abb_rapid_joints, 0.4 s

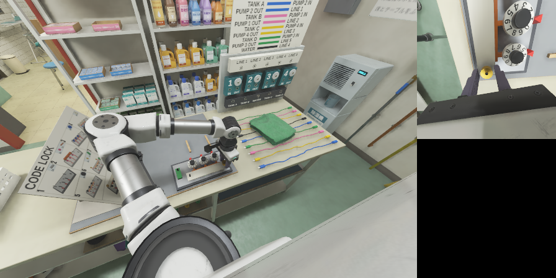R joints -25 99 100 124 88 77 163, 564 -234 68, 0 0 -100, 99 15 0, 34. Torso joints 638. Base. Camera 244 -29 630, 64 -24 -73, -36 -93 0
MoveAbsJ [-25.0,99.4,99.7,124.0,87.5,76.7,163.3], vmax, fine, tool0;
g_MoveTo 34.2;
Set_torso [638.5];
Set_base [0.0,0.0,0.0];

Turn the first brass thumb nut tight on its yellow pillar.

MoveAbsJ [-24.9,98.9,99.4,124.0,87.8,77.2,150.6], vmax, fine, tool0;
Set_torso [639.3];
Set_base [0.0,0.1,0.0];
